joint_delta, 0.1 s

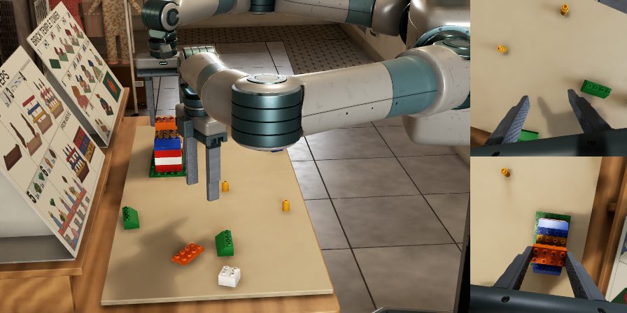R joints 96 15 -94 75 96 -89 -40, 689 -39 129, -1 0 -100, 98 19 -1, 62. L joints 96 48 -97 115 -88 86 -72, 550 240 94, 1 0 -100, -65 76 -1, 75. Torso joints 635. Base. Camera 289 1445 711, 14 -90 -41, -99 -15 -2

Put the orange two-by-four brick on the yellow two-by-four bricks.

R498497499495495504490485 L493607486562481496276500 B500500500
